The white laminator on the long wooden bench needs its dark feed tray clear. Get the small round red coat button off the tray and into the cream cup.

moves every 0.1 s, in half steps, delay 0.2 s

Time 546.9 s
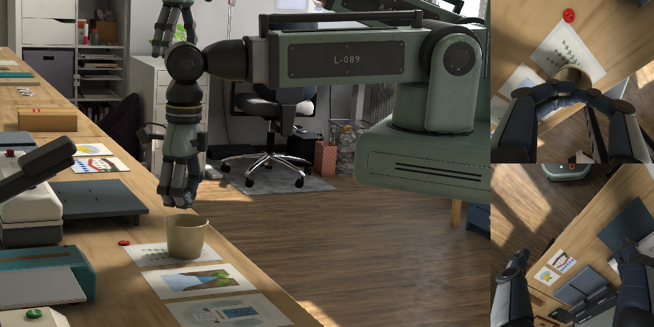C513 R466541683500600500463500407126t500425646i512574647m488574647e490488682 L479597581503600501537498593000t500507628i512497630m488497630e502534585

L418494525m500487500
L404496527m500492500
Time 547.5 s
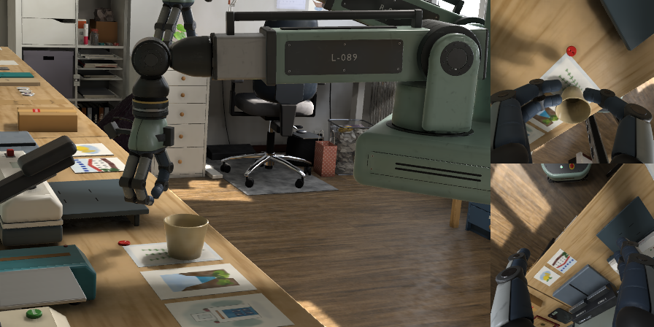C513 R466541683500600500463500407126t500425646i512574647m488574647e490488682 L463596585502600501537498593029t500524630i512478631m488478631e487533588

L487550504
L497546503499500502500
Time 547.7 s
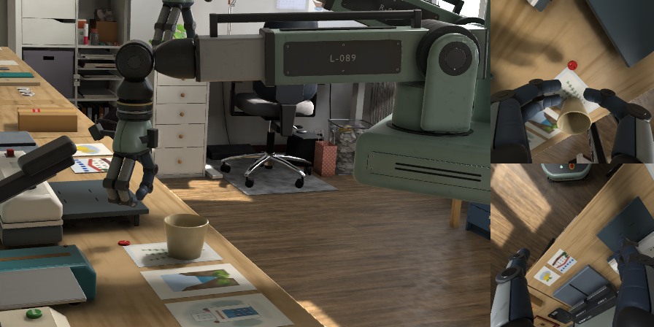C513 R466541683500600500463500407126t500425646i512574647m488574647e490488682 L458598586502600500537499593029t500524630i512478631m488478631e481535589

L499536502
L501526502
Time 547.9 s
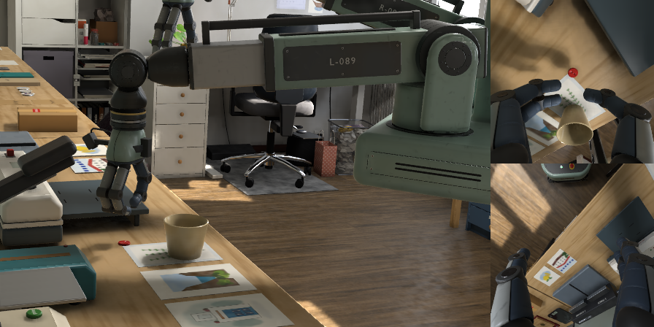C513 R466541683500600500463500407126t500425646i512574647m488574647e490488682 L455603587501600500537499593029t500524629i512477631m488477631e479539589

L500514500501500502500
L502506499
